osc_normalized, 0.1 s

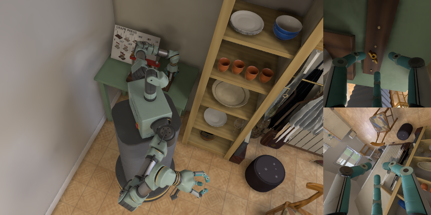R 86 -540 622, 78 -27 -56, 26 96 -11, 30, tips 0 -23 147, 20 11 147, -20 11 147. L 384 497 76, -6 0 -100, 100 0 -6, 60, tips 0 38 147, 33 -19 147, -33 -19 146. Base. Camera -256 -749 1713, 23 50 -84, 94 -34 6

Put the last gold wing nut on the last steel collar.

[0.000, 0.000, 0.000, 0.000, 0.000, 0.000, 0.57, 0.000, 0.000, 0.000, 0.000, 0.000, 0.000, 0.000, 0.000, 0.000, -0.007, 0.000, -0.043, -0.001, 0.001, 0.014, 0.15, 0.000, 0.000, 0.000, 0.000, 0.000, 0.000, 0.000, 0.000, 0.000, 0.000, 0.000, 0.000]
